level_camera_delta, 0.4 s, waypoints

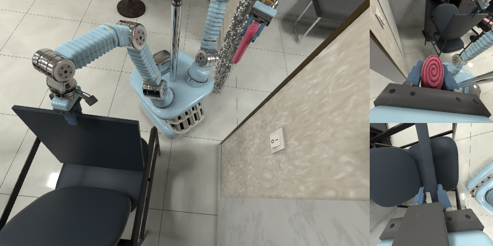R -345 617 265, -14 95 -26, 9 28 96, 31. L 328 515 640, -45 57 -68, -83 -1 55, 45. Camera 1461, 9 92 39, 100 -10 0

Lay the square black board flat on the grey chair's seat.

R507538576475491481499 L488503492499502500491
